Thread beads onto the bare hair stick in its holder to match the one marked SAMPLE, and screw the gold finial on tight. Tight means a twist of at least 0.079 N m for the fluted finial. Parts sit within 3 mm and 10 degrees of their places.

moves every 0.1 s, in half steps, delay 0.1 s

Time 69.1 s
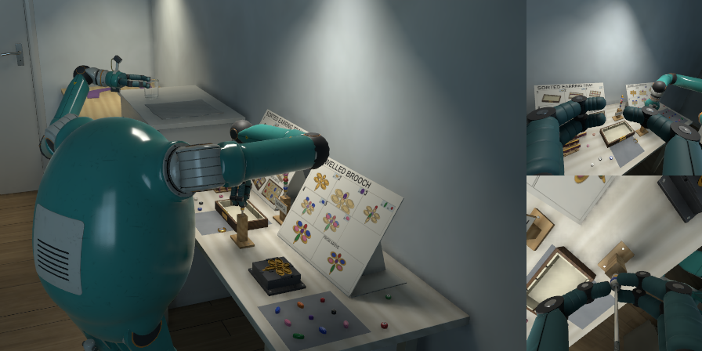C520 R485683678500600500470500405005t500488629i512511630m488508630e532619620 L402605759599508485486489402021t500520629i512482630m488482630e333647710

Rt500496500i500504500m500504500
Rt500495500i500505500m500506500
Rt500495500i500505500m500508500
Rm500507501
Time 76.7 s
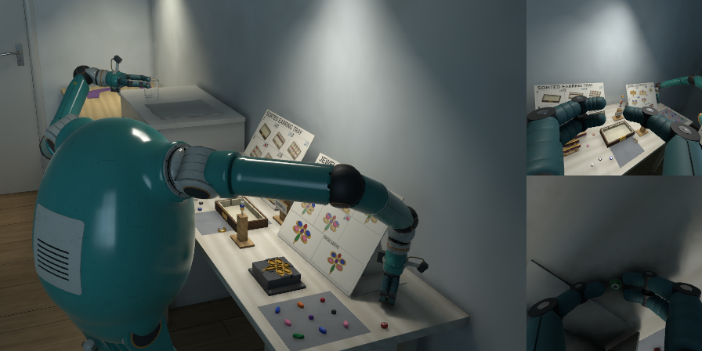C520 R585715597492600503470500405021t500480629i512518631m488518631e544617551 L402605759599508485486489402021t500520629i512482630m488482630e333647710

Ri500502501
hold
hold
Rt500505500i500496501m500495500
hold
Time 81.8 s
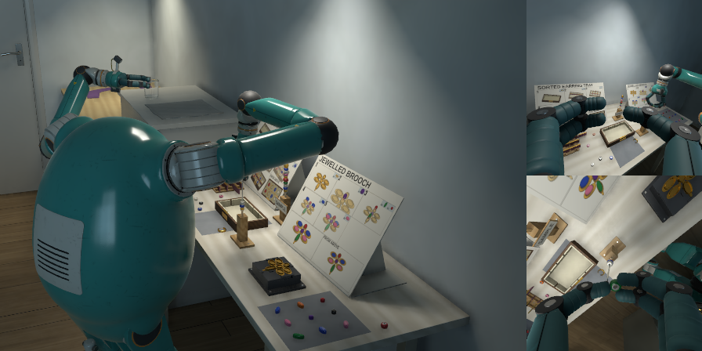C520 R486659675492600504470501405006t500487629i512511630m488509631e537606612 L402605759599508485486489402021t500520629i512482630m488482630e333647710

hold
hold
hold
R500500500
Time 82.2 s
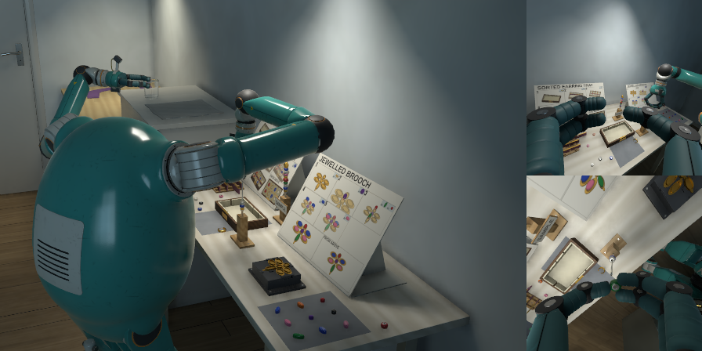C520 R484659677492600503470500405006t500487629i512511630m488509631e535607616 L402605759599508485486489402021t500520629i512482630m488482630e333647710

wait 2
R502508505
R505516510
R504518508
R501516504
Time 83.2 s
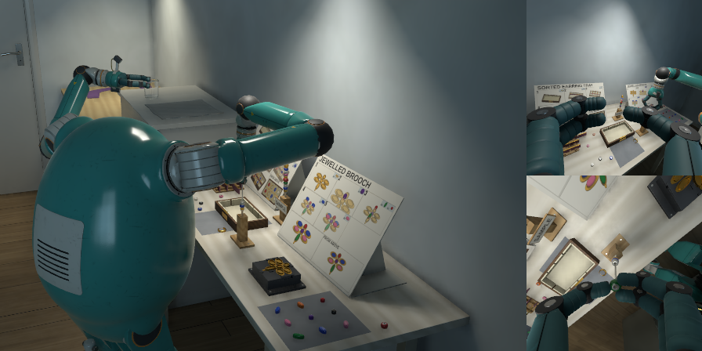C520 R485664678492600503470500405006t500487629i512511630m488509631e534609617 L402605759599508485486489402021t500520629i512482630m488482630e333647710

R500506500
R500504500
hold
R500502500
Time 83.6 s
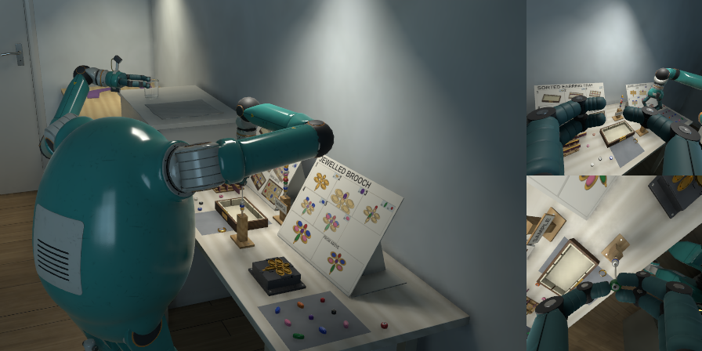C520 R485666678492600503470500405006t500487629i512511630m488509631e534610617 L402605759599508485486489402021t500520629i512482630m488482630e333647710

hold
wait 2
R500512500
R500524500
R500534500
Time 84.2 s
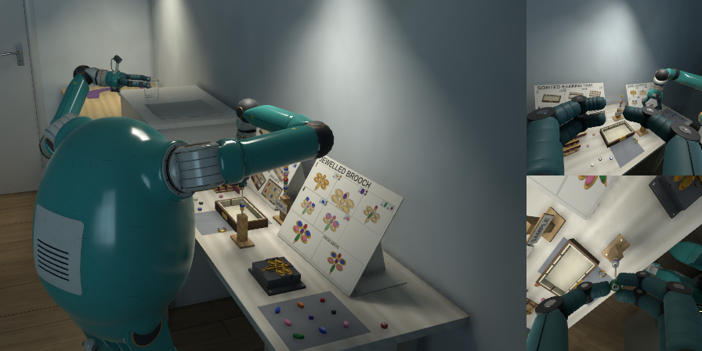C520 R485668678492600503470500405006t500487629i512511630m488509631e534611617 L402605759599508485486489402021t500520629i512482630m488482630e333647710

R500536500
R500538500
R500538500
R500534500
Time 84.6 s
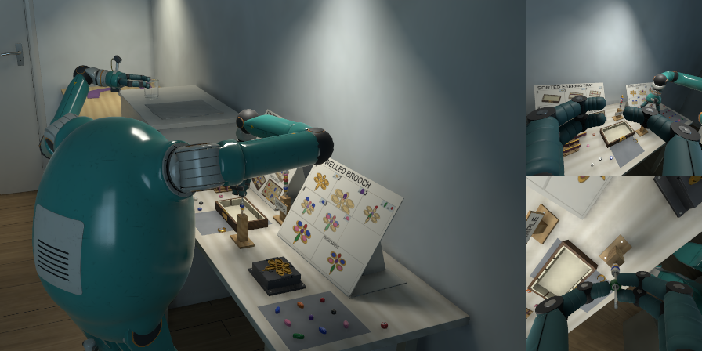C520 R485675678492600503470500405006t500487629i512511630m488509631e535615617 L402605759599508485486489402021t500520629i512482630m488482630e333647710

R500528500
R500516500
hold
hold
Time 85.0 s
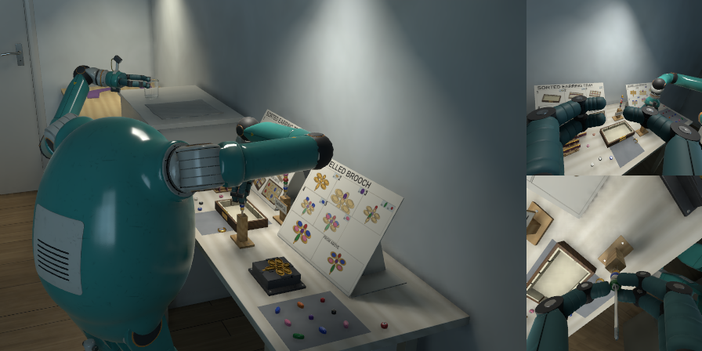C520 R485680678492600503470500405006t500487629i512511630m488509631e535618617 L402605759599508485486489402021t500520629i512482630m488482630e333647710

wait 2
Rt500501500i500499500
Rt500500499i500499500
Rt500498500i500502500m500502500
Rt500497500i500503500m500503500
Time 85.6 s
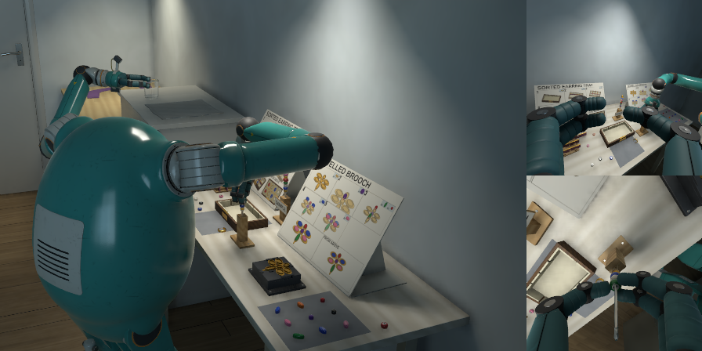C520 R485680678492600503470500405006t500487629i512512630m488509631e535618617 L402605759599508485486489402021t500520629i512482630m488482630e333647710

Rt500496500i500505500m500505500
Rt500494500i500507500m500510500
Ri500505500m500508500
hold
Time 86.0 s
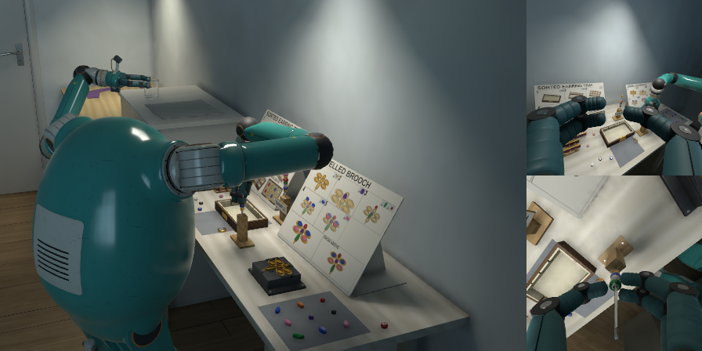C520 R485680678492600503470500405016t500482629i512516630m488514631e535618617 L402605759599508485486489402021t500520629i512482630m488482630e333647710

hold
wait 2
R500498500
R500486500
R500468500
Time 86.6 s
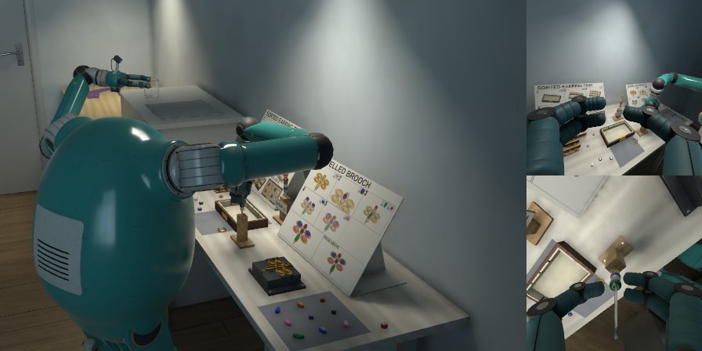C520 R485680678492600503470500405023t500479629i512519631m488519631e535618617 L402605759599508485486489402021t500520629i512482630m488482630e333647710

R500446500e500464500
R500426500e499452502
R509422488504500499500
R526434465512500496500
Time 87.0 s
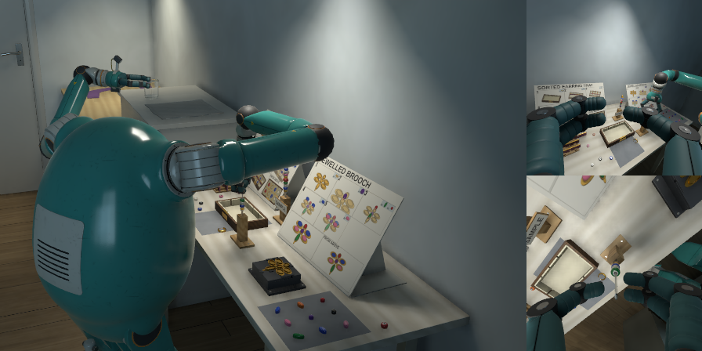C520 R485667678492600504470501405023t500479629i512519631m488519631e536609615 L402605759599508485486489402021t500520629i512482630m488482630e333647710

R539458444520502492500
R550490433527502491500
R555512426528502487500
R558522423524502485500
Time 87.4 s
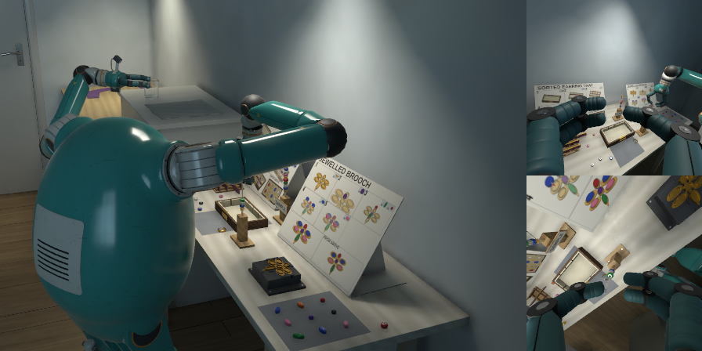C520 R495660666498598520469519407023t500479629i512519631m488519631e544606593 L402605759599508485486489402021t500520629i512482630m488482630e333647710

R560526422511500487500
R562528423495500492500
R562528424484502498500
R562528425478502501500
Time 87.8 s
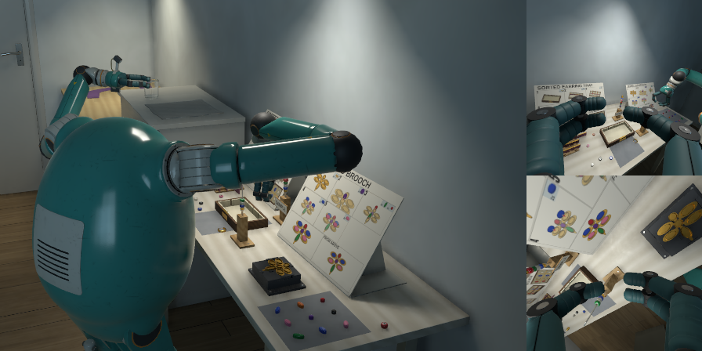C520 R506665651506596527471527408023t500479629i512519631m488519631e546605575 L402605759599508485486489402021t500520629i512482630m488482630e333647710

R563528425480500501500
R563528425485500501500
R562528425487500500500
R562530423491500497500
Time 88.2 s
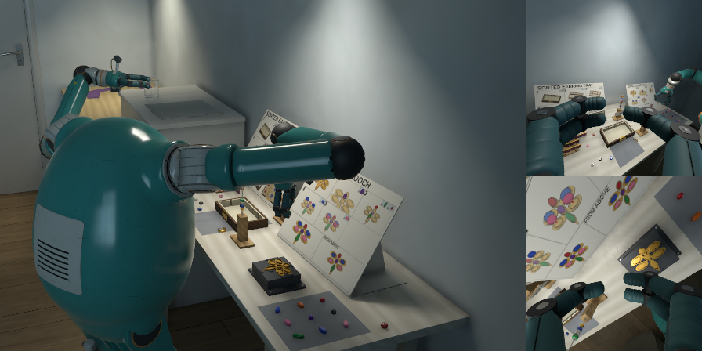C520 R520671634505599514470515406023t500479629i512519631m488519631e544603557 L402605759599508485486489402021t500520629i512482630m488482630e333647710

R562530423493500495500
R562528423496502494500
R562528424497502490500
R562528425498500487500
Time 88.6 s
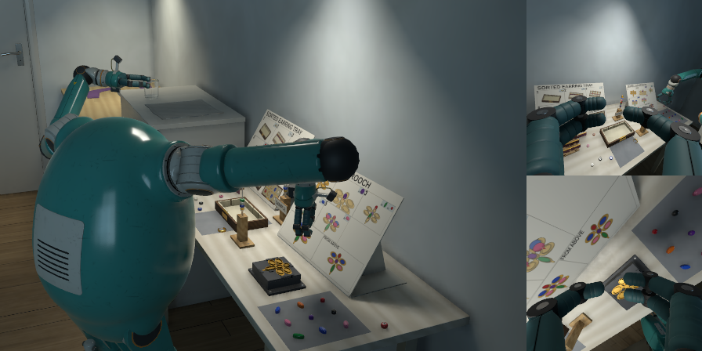C520 R535678615509599508470510405023t500479629i512519631m488519631e536596538 L402605759599508485486489402021t500520629i512482630m488482630e333647710

R560528424499500485500
R560528422500502483500
R560530422499502480500
R562530425497502480500
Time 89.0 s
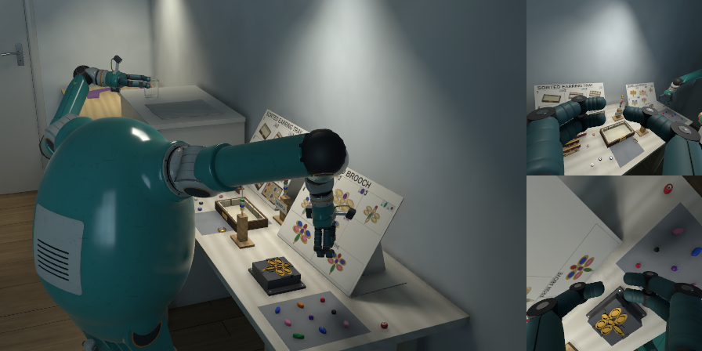C520 R549685598521598507471513405023t500479629i512519631m488519631e527589528 L402605759599508485486489402021t500520629i512482630m488482630e333647710

R562530424495500485500e478490477
R562530425493500495500e485494484
R563530425493502508500
R562536424492502523500
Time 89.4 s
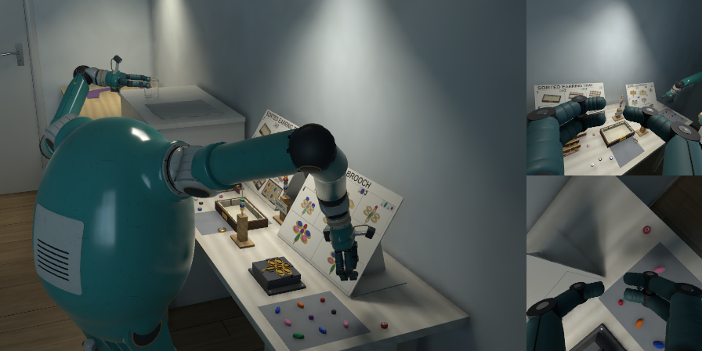C520 R562691581527596503472511405023t500479629i512519631m488519631e524588525 L402605759599508485486489402021t500520629i512482630m488482630e333647710

R561536433493500530500
R554540441497500531500
R542542456499500525500
R525538471500498517500
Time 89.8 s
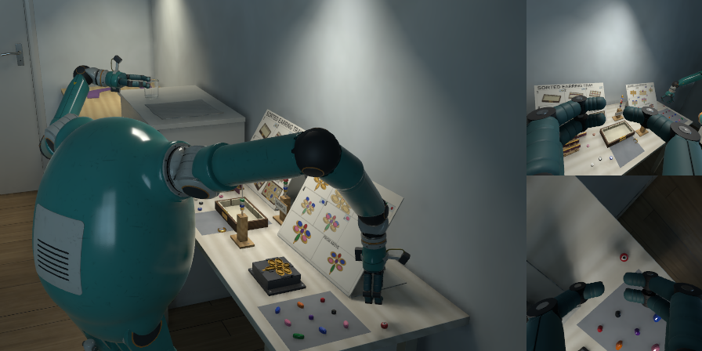C520 R574700566506600500469502405023t500479629i512519631m488519631e529593529 L402605759599508485486489402021t500520629i512482630m488482630e333647710

R514528486501498509500
hold
hold
R500500500
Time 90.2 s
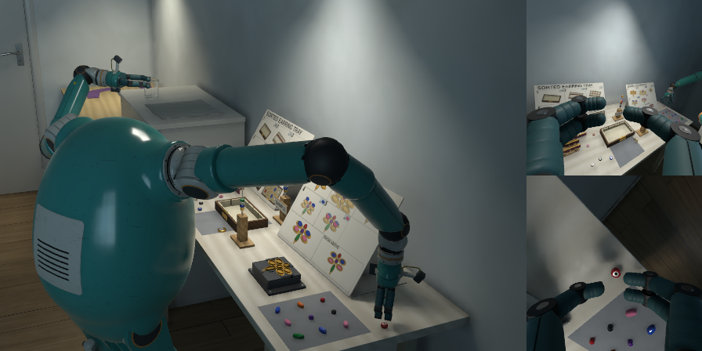C520 R576705563500600500470500405023t500479629i512519631m488519631e531596530 L402605759599508485486489402021t500520629i512482630m488482630e333647710

hold
hold
hold
R501514498
R502530494
